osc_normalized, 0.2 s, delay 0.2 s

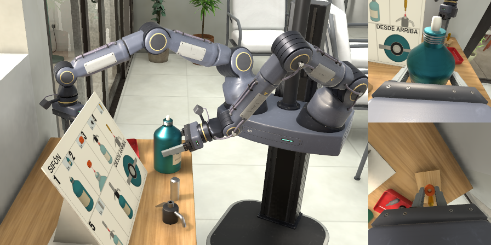R 536 -595 77, 0 0 -100, -10 -99 0, 26. L 442 -274 83, 46 -80 -37, -87 -50 0, 89. Base. Camera 1546 359 773, -80 -41 -43, -47 88 3

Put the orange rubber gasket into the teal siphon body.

[-0.051, 0.172, 0.270, -0.001, -0.003, -0.037, 0.55, 0.000, 0.000, 0.000, 0.000, 0.000, 0.000, -0.42, 0.000, 0.000, 0.000]
